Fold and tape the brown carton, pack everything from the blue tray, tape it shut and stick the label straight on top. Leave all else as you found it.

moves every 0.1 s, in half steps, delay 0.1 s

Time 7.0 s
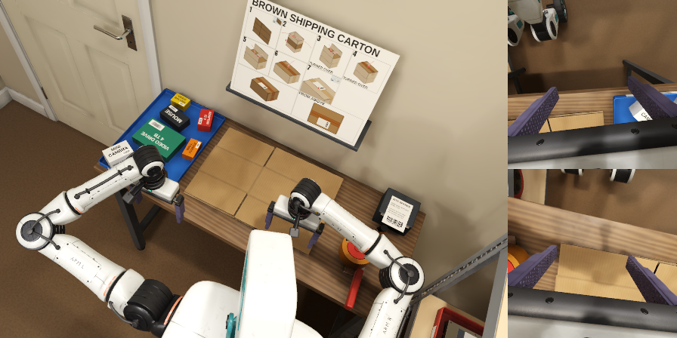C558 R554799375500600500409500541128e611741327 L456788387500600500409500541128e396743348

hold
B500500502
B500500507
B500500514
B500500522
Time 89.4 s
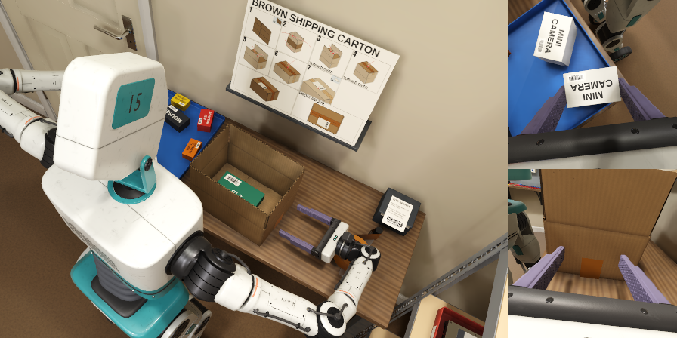C558 R556805392420524555556500583100e565759303 L410809455522593470418501442090e337719436

L545380483497498500500
L564378475497496500500
L583386467498496499500
L597396460498496499500
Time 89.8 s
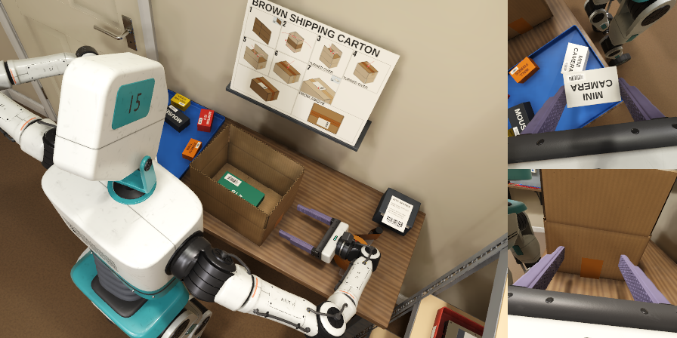C558 R556805392420524555556500583100e565759303 L419783451522593470419500441090e338719436

L607406458498494499500
L616418455498492499500e609522604
L623428453498492499500e631502599
L627438451500490497500
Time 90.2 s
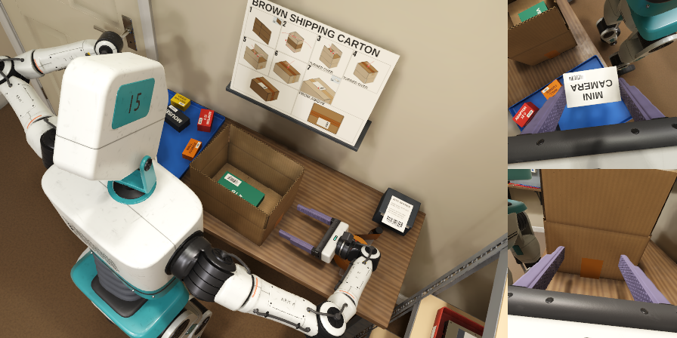C558 R556805392420524555556500583100e565758303 L442762442523593471422500437090e356726456

L633450448500488497500
L634462446500488497500
L637474446500486497500
L638482447498486496500e640468505
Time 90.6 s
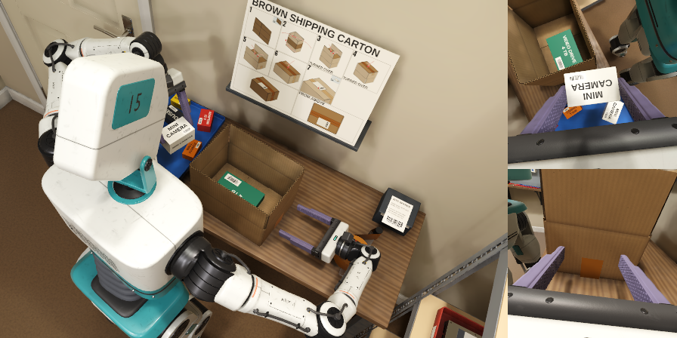C558 R556805392420524555556500583100e565759303 L470751430524593474427500431090e391722471

L640488449498486496500
L641492447500486497500
L641498447500486497500
L641506447500486497500
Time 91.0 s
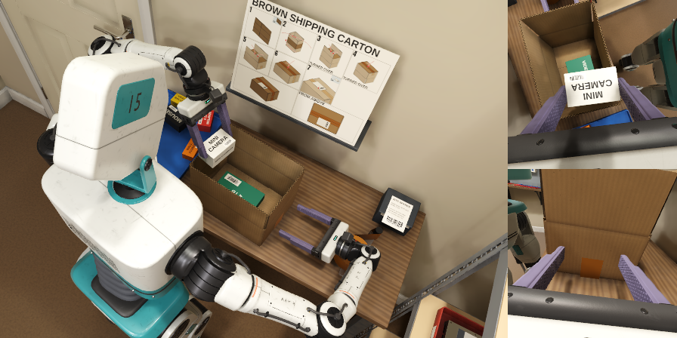C558 R556805392420524555556500583100e565758303 L500748418527593476435499424090e422715469

L640512449498488496500
L629528453499488494500
L612548460501490496500
L577546475500494497500
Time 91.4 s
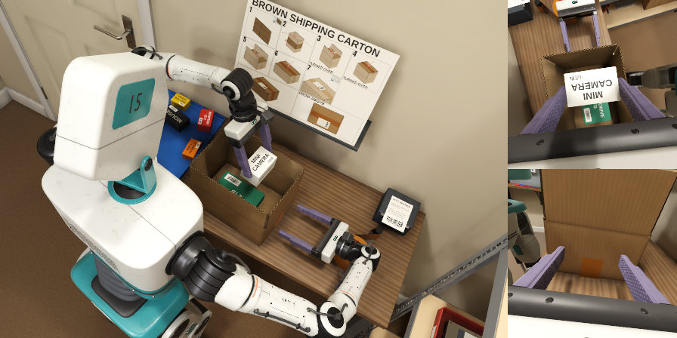C558 R556805392420524555556500583100e565758303 L530751406529593479442499419090e448712456

L535524492
L509506502
hold
hold
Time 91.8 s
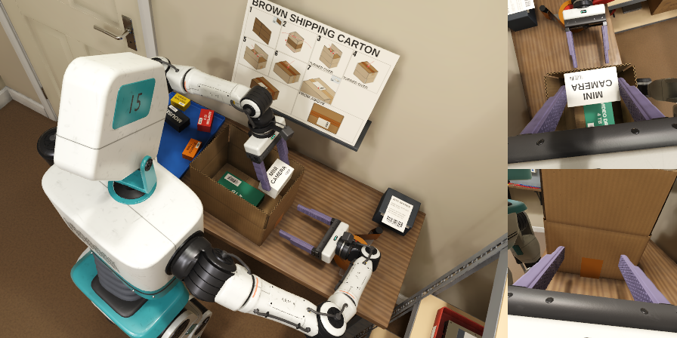C558 R556805392420524555556500583100e565758303 L540757402531593480444500417090e455714450

hold
L499536502495498491500
L499574502490498484500
L499600502
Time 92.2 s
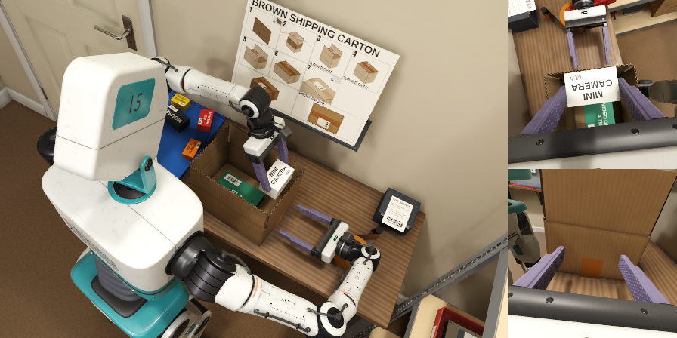C558 R556805392420524555556500583100e565758303 L540760402533592479445501417090e454717452

L499612502
L501616498
L500616500
L499618502
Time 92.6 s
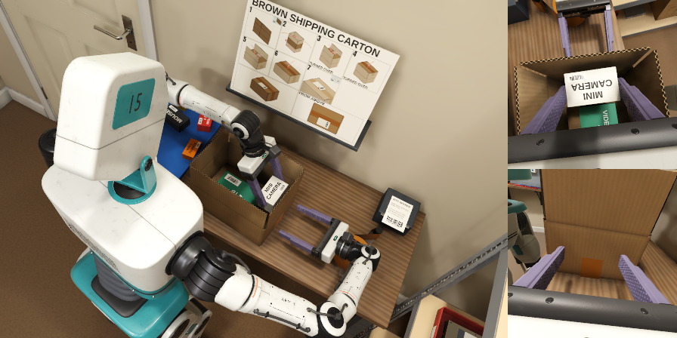C558 R556805392420524555556500583100e565758303 L540784402537590475445500417090e450731456

L499614502
L499596502
L500572500
L499548502
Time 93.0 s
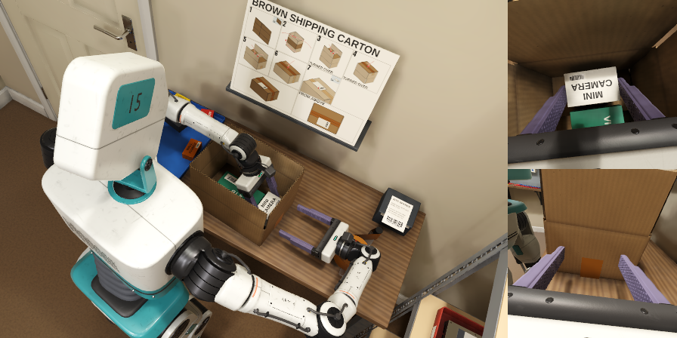C558 R556805392420524555556500583100e565758303 L540809402537590475445500417090e448744454

L498526499
L499512502
hold
hold
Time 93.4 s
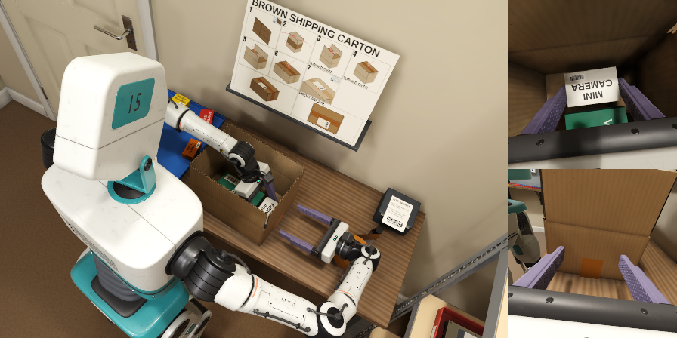C558 R556805392420524555556500583100e565758303 L540816402537590476445500417090e448748453

L500504500500500500510
hold
hold
hold
L500480500
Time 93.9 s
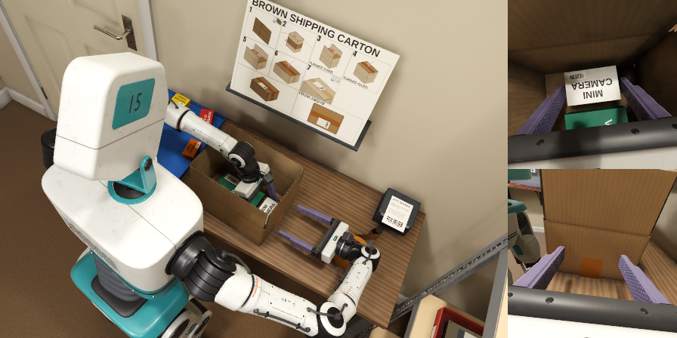C558 R556805392420524555556500583100e565759303 L540817402537590476445500417100e448748453

L500446500
L502412501
L500386500
L500370500
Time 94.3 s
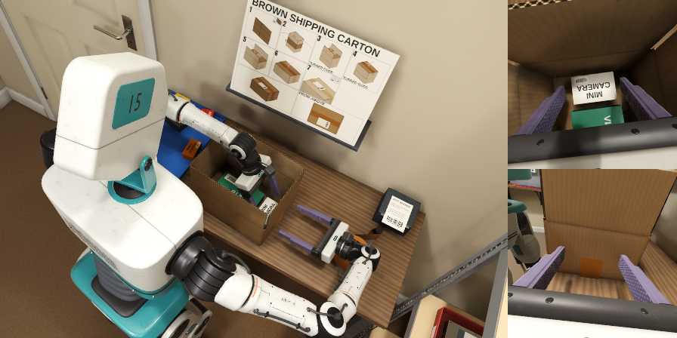C558 R556805392420524555556500583100e565758303 L540802402538589476445500416100e448742454

L498366499
L500366497
L501366498
L477386522499502502500
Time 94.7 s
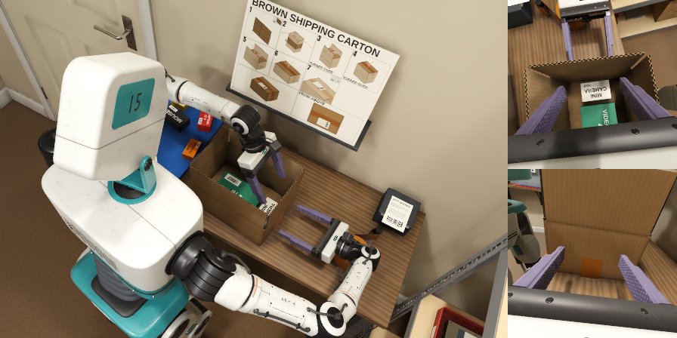C558 R556805392420524555556500583100e565759303 L540772402538589476445500416100e450727456

L437420562500504503500
L406452596502504504500
L392476608505504507500
L388494610506504508500
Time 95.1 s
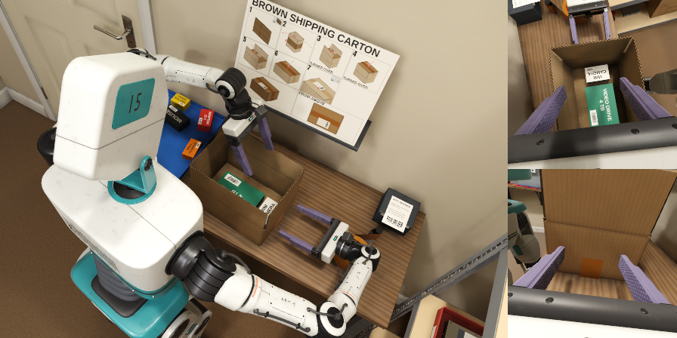C558 R556805392420524555556500583100e565759303 L525756417535590476443500418100e439719462

L388502613508504509500
L388508615507504511500
L389514614507504511500e395504515
L391524615507504511500
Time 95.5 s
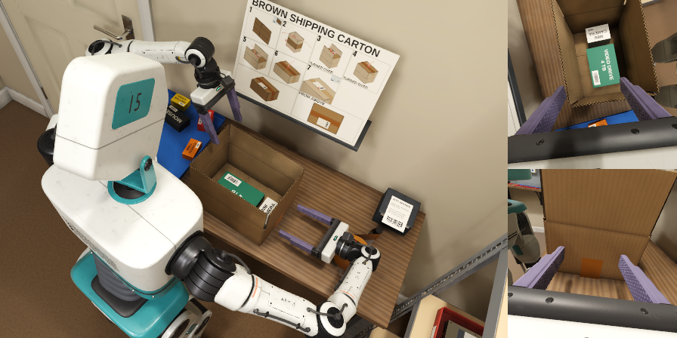C558 R556805392420524555556500583100e565758303 L501756442530593480441502420100e415720471

L395532616507504511500
L400544617506504508500
L405558616506504508500
L412572611505504509500
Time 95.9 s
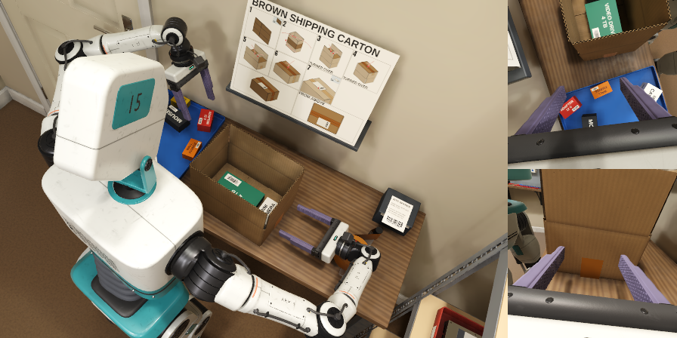C558 R556805392420524555556500583100e565759303 L479764468524596484438502422100e394723471

L419584607505504509500
L426594600504504508500
L433604592502502507500
L443610577503500505500e481524492
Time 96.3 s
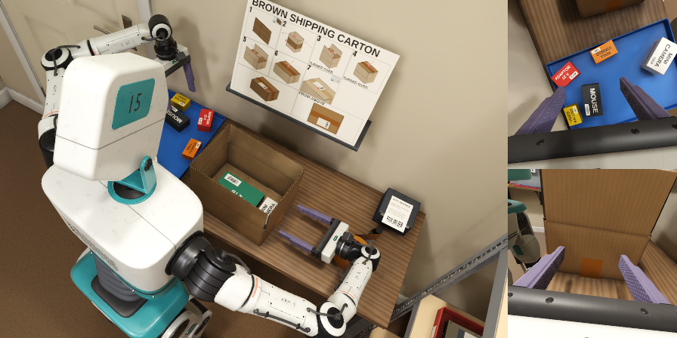C558 R556805392420524555556500583100e565759303 L462782491518597485435500424100e383729469

L456608557505500504500
L474580535
L490538515
L500508503
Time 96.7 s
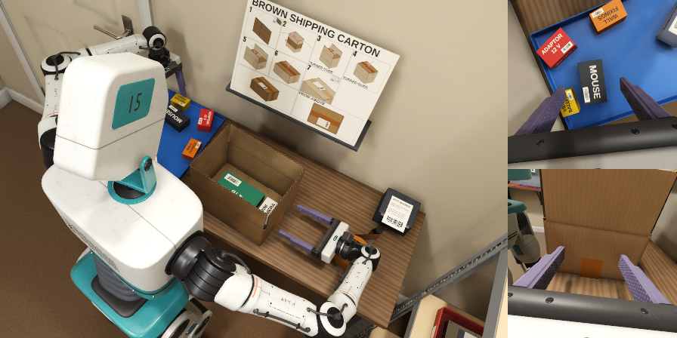C558 R556805392420524555556500583100e565759303 L453802502516598486435500424100e381735468

L501500498502500501500
hold
L503508500500500500472
L503522500
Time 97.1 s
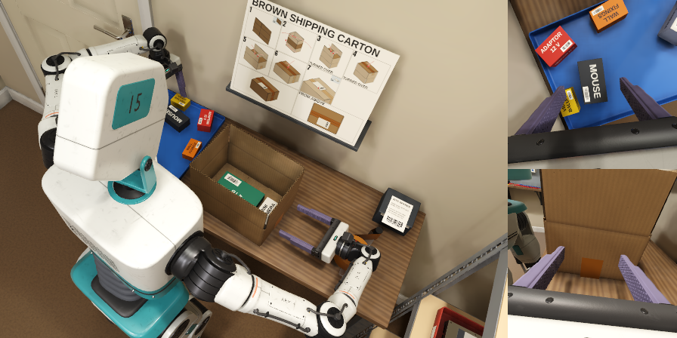C558 R556805392420524555556500583100e565759303 L454802502516598487435500424100e381735468

L503534500
L503536500
L501536498
L501534498
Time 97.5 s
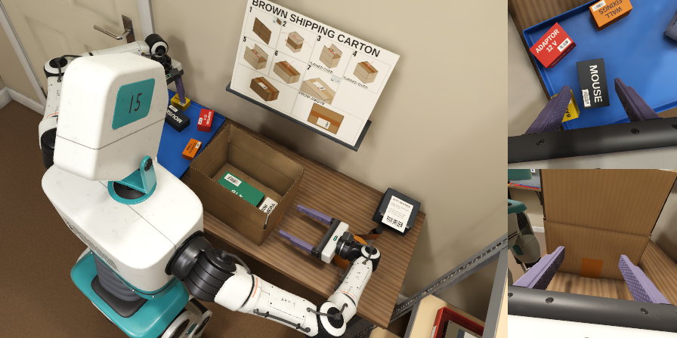C558 R556805392420524555556500583100e565759303 L454809502516598486435500424072e382737468

L501536498
L501538498
L500540500
L500538500
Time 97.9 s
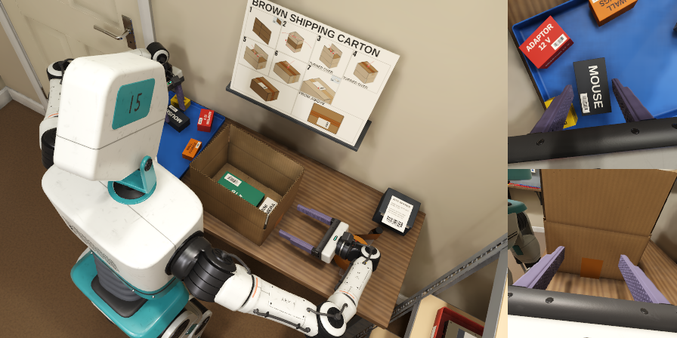C558 R556805392420524555556500583100e565759303 L454818501516598486435500424072e383740468

L500528500
L500514500
hold
hold
